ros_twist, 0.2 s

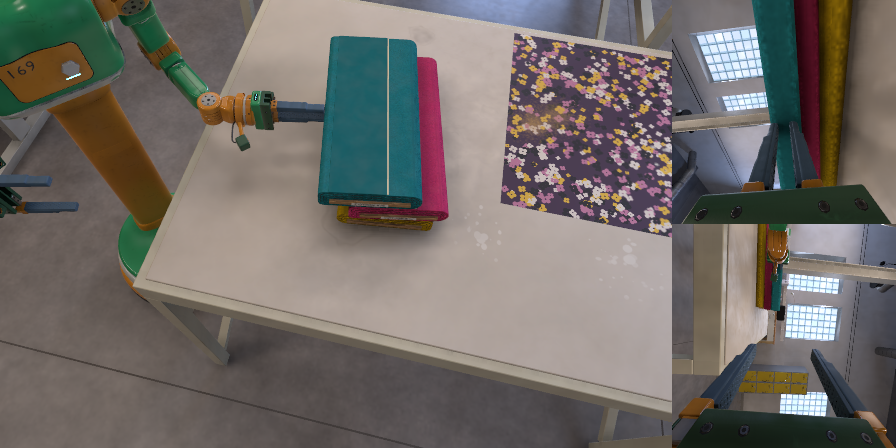R 264 -94 923, 54 84 4, -2 -4 100, 80. L 328 425 898, 57 82 1, -1 1 -100, 16. Camera 908 96 1672, -39 25 -89, 53 85 1

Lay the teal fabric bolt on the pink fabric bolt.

right_twist: {linear: {x: -0.004, y: -0.006, z: 0.001}, angular: {x: 0.00, y: 0.00, z: 0.00}}
right_gripper: {position: 0.080}
left_twist: {linear: {x: 0.055, y: 0.076, z: 0.001}, angular: {x: 0.00, y: 0.00, z: 0.00}}
left_gripper: {position: 0.016}
